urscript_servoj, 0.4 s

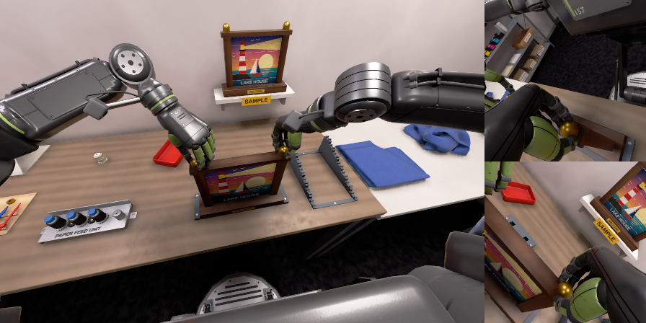R joints 124 61 -105 134 82 -69 58, 396 -172 247, 0 0 -100, 95 32 0, 17, tips 15 31 124, 21 63 125, 4 64 125, -12 57 122, -28 60 109. L joints 96 34 -80 96 130 -86 -63, 389 61 248, 1 -1 -100, 61 79 0, 18, tips 15 -30 124, 21 -63 126, 4 -61 126, -13 -56 122, -27 -58 110. Torso joints 435. Base. Camera 101 -13 552, 66 -10 -74, -15 -99 0
servoj([2.1679, 1.0658, -1.8275, 2.3314, 1.4273, -1.1968, 1.0084]) # right
rq_move(209) # right
set_thumb([0.015, 0.031, 0.124]) # right
set_index([0.021, 0.063, 0.125]) # right
set_middle([0.004, 0.064, 0.125]) # right
set_ring([-0.012, 0.057, 0.122]) # right
set_little([-0.028, 0.060, 0.109]) # right
servoj([1.6817, 0.5957, -1.3965, 1.6681, 2.2627, -1.4941, -1.0958]) # left
rq_move(208) # left
set_thumb([0.015, -0.030, 0.124]) # left
set_index([0.021, -0.063, 0.126]) # left
set_middle([0.004, -0.061, 0.126]) # left
set_ring([-0.013, -0.056, 0.122]) # left
set_little([-0.027, -0.058, 0.110]) # left
set_torso([0.435])
set_base([0.000, 0.000, 0.0000])

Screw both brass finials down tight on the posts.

servoj([2.2204, 0.8178, -1.8613, 2.3337, 1.3877, -1.5480, 1.7862]) # right
rq_move(248) # right
set_thumb([0.016, 0.036, 0.122]) # right
set_index([0.021, 0.060, 0.124]) # right
set_middle([0.004, 0.062, 0.124]) # right
servoj([1.6667, 0.3824, -1.3770, 1.4590, 2.2904, -1.8766, -1.5898]) # left
rq_move(247) # left
set_thumb([0.015, -0.036, 0.123]) # left
set_index([0.021, -0.059, 0.125]) # left
set_middle([0.004, -0.060, 0.125]) # left
set_torso([0.436])
set_base([0.000, 0.000, -0.0001])
